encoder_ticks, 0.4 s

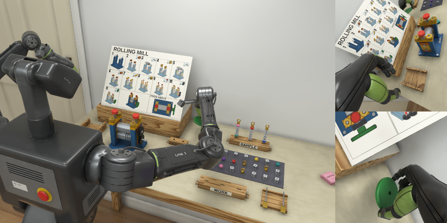R joints 73 40 -56 68 62 -65 -10, 670 -299 89, 12 -18 -98, 89 46 3, 51, tips 15 2 125, 15 91 126, 6 44 63, -10 42 56, -22 41 51. L joints 96 63 -60 101 103 -87 -2, 454 261 272, 0 0 -100, -71 70 0, 35, tips 15 -22 124, 24 -71 125, 6 -72 125, -10 -40 66, -21 -39 59. Torso joints 367. Base. Camera -484 -546 821, 81 29 -51, 35 -94 2
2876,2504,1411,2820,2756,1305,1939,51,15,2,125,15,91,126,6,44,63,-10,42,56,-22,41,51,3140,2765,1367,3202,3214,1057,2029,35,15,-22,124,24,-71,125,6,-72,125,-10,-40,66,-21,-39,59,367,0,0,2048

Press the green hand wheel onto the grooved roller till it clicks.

2782,2656,1515,3089,2889,1253,2150,36,15,19,125,15,74,126,6,45,62,-10,44,55,-22,42,50,3140,2763,1366,3201,3214,1057,2028,35,15,-22,124,24,-72,125,6,-72,125,-10,-40,66,-21,-39,59,367,0,0,2048
